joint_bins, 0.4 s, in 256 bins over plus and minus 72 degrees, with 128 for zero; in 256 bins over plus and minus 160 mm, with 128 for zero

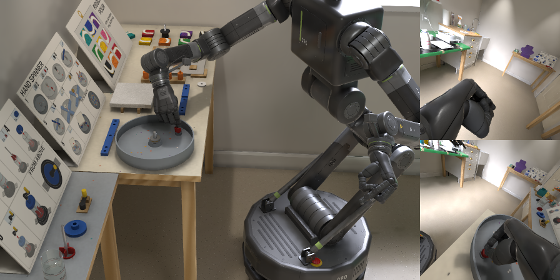R joints 58 16 -42 64 79 -83 -37, 532 -52 60, -25 10 -96, 31 95 2, 0, tips 12 41 124, 17 47 124, 6 45 63, -11 43 56, -22 42 51. L joints -32 33 52 133 10 -72 111, 288 608 165, 80 19 -57, 23 -97 0, 0, tips 21 -44 81, 17 -48 124, 6 -44 74, -10 -41 66, -22 -39 60. Torso joints 281. Base. Camera 1118 1515 1162, -33 -75 -57, -91 41 0

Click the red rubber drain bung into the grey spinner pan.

129 128 128 130 128 127 130 1 127 125 131 127 131 131 128 128 128 128 128 128 128 128 128 128 128 128 128 128 128 128 0 128 128 128 128 128 128 128 128 128 128 128 128 128 128 128 128 128 128 128
